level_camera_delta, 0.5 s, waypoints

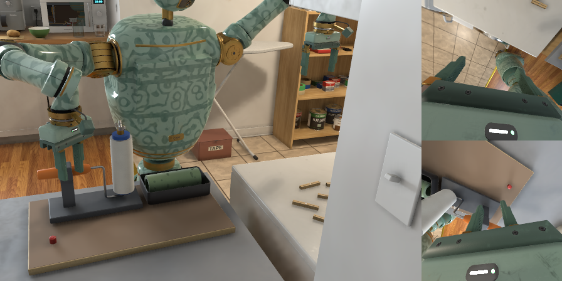R -302 459 846, -1 100 0, -49 0 -87, 37. L 363 329 1352, 0 100 0, -86 0 -51, 110. Base. Camera 635, 1 40 92, 100 -4 0

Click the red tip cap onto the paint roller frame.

R460612444499458500500 L500500500 B500500500
